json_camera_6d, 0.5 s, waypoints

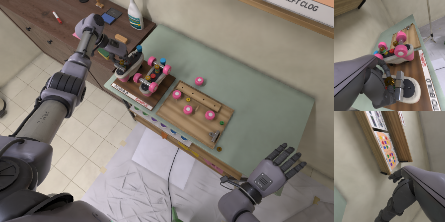R 369 165 547, 82 -18 54, 18 -82 -54, 96, tips 15 -12 123, 26 105 124, 5 106 125, -16 106 122, -40 102 103. L -230 -249 859, 0 36 93, -100 -4 2, 10, tips 15 -28 108, 22 -61 109, 5 -44 63, -12 -42 55, -28 -40 51. Base. Head 33 69. Camera 869, 0 -36 -93
{"right": {"position": [0.369, 0.165, 0.547], "rotation": [-0.546, -0.542, 0.639, 0.179, -0.821, -0.542], "gripper": 0.096, "thumb": [0.015, -0.012, 0.123], "index": [0.026, 0.105, 0.124], "middle": [0.005, 0.106, 0.125], "ring": [-0.016, 0.106, 0.122], "little": [-0.040, 0.102, 0.103]}, "left": {"position": [-0.230, -0.249, 0.859], "rotation": [-0.043, 0.932, -0.360, -0.999, -0.040, 0.017], "gripper": 0.010, "thumb": [0.015, -0.028, 0.108], "index": [0.022, -0.061, 0.109], "middle": [0.005, -0.044, 0.063], "ring": [-0.012, -0.042, 0.055], "little": [-0.028, -0.040, 0.051]}, "base": [0.000, 0.000, 0.000], "head": [0.575, 1.201]}

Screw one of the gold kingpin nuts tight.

{"right": {"position": [0.369, 0.165, 0.547], "rotation": [-0.546, -0.542, 0.639, 0.179, -0.821, -0.542], "gripper": 0.096, "thumb": [0.015, -0.012, 0.123], "index": [0.026, 0.105, 0.124], "middle": [0.005, 0.106, 0.125], "ring": [-0.016, 0.106, 0.122], "little": [-0.040, 0.102, 0.103]}, "left": {"position": [-0.232, -0.252, 0.860], "rotation": [0.541, 0.785, -0.304, -0.841, 0.502, -0.200], "gripper": 0.013, "thumb": [0.015, -0.025, 0.109], "index": [0.022, -0.063, 0.109], "middle": [0.005, -0.045, 0.063], "ring": [-0.012, -0.041, 0.055], "little": [-0.027, -0.039, 0.052]}, "base": [0.000, 0.000, 0.000], "head": [0.572, 1.200]}
